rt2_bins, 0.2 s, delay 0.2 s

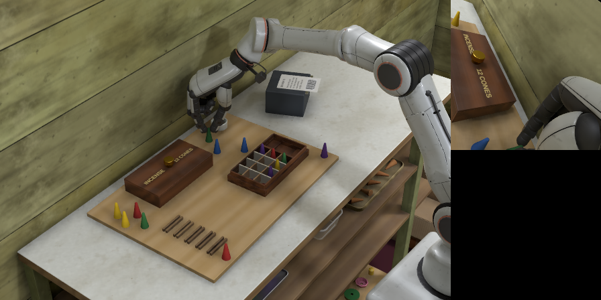R 763 77 59, 3 3 -100, 70 71 5, 0, tips 22 54 177, 23 80 179, 8 62 106, -14 57 93, -30 55 85. Camera -393 1241 1182, 55 -59 -59, -74 -68 -2

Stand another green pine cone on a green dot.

0 126 128 135 128 128 128 255 128 133 126 129 123 126 128 128 126 128 128 127 129 128 127
